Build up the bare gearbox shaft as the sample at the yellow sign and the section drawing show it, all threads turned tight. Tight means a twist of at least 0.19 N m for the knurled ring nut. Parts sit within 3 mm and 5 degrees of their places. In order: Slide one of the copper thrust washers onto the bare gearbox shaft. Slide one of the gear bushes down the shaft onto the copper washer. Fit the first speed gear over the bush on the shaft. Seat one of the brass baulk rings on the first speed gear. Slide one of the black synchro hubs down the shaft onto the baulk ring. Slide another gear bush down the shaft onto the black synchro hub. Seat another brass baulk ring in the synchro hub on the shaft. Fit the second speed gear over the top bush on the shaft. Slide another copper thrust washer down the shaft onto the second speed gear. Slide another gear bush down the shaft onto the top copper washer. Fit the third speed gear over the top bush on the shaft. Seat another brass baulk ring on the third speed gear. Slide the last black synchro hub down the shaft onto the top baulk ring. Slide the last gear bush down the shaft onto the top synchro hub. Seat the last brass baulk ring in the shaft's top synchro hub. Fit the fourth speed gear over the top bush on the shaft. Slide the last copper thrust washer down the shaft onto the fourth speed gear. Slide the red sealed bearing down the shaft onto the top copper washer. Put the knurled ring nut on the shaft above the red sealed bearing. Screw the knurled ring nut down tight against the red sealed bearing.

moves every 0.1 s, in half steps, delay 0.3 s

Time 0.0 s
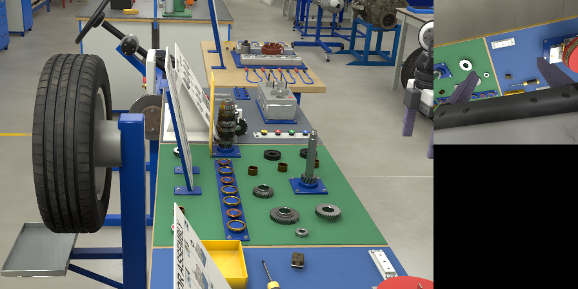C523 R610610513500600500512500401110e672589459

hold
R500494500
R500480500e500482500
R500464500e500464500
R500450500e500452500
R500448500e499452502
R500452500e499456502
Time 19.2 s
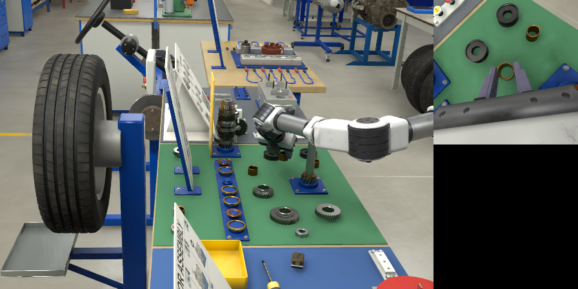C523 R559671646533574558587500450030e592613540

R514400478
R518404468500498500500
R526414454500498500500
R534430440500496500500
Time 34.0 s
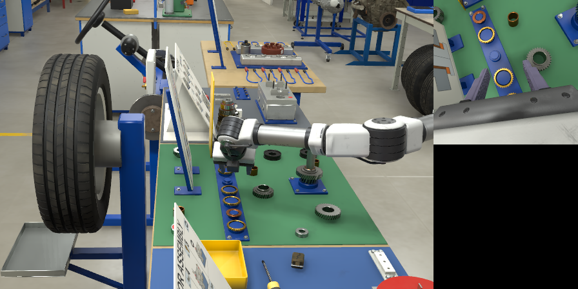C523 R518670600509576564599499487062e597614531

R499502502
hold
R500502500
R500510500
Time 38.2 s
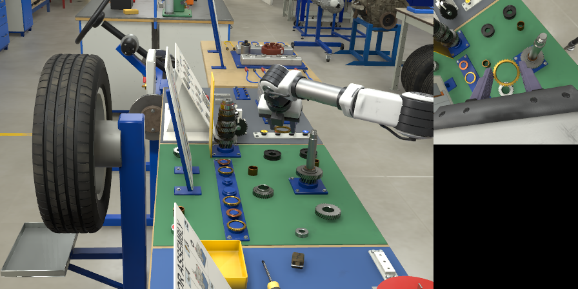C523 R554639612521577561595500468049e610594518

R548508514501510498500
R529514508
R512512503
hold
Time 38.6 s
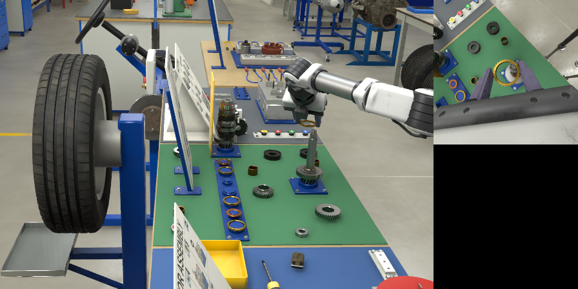C523 R572637618526577558591500459049e614591515

hold
hold
R499512502
R499528502
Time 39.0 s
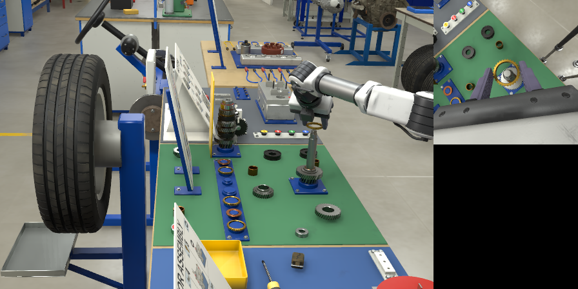C523 R576639619529577558590499456049e614593514

R499548502
R500562500e497522497
R500574500
R501578498499500502500
R500574500
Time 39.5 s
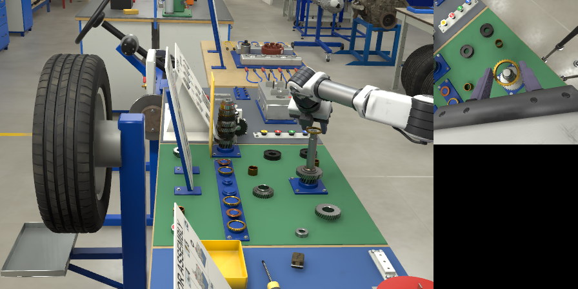C523 R575646619529576558590499456049e613596514

R500566500
R500556500500500500500
R500546500
R500536500
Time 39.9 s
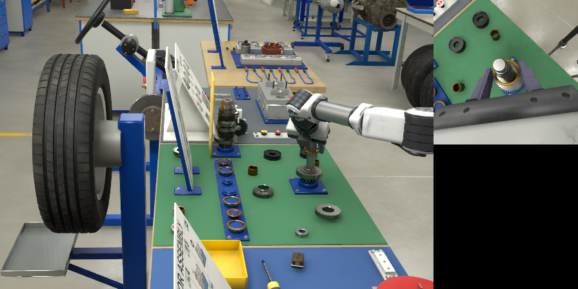C523 R575661619528577558590500456049e612604514

R500530500
R500522500
R500516500
R500510500
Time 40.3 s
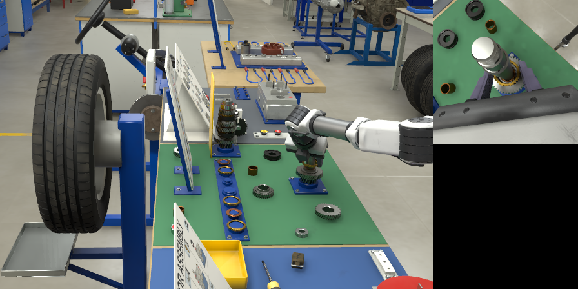C523 R575671619528577558590500456049e611608514

R500508500
hold
hold
R500500500500500500500
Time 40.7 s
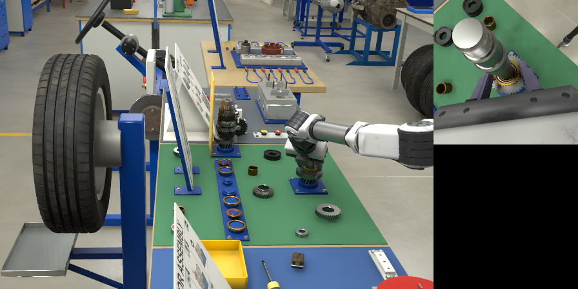C523 R575673619528576558590500456049e611609514

hold
hold
hold
R500502500500500500511
hold
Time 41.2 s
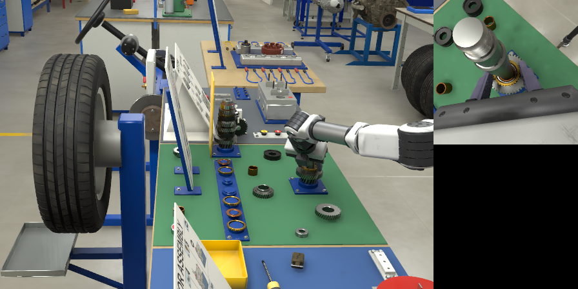C523 R575673619528576558590500456049e611609514

hold
hold
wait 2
R496496494500500500512
R486490481
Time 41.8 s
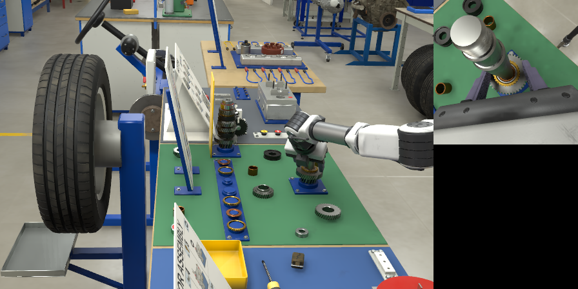C523 R575673619528576558590500456060e611609514

R467484471
R440476473
R416476493497498501500
R407482526
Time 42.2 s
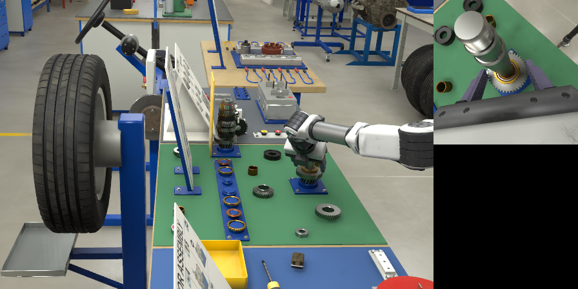C523 R574672616528576558590500456072e612609513

R413492559497498501500
R427498582499496502500
R443504595499496502500
R462508606499496502500e447496586
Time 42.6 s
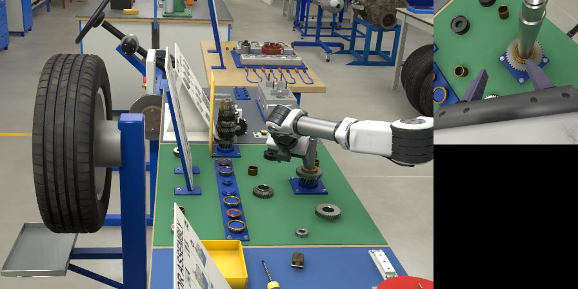C523 R559668616528577558590500457072e606609519

R479510613497496501500e453494587
R495510615497496501500
R509512612499496502500
R522516609499496502500
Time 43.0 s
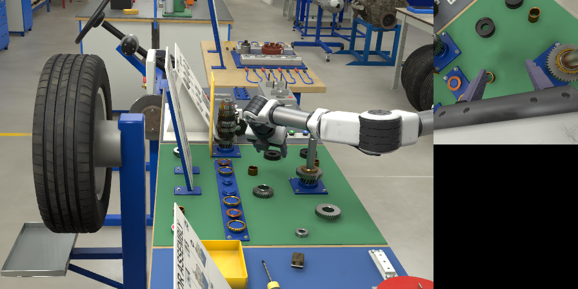C523 R547668634527577558591499459072e593610536

R527518600499496502500
R531520587
R526522567
R520522545
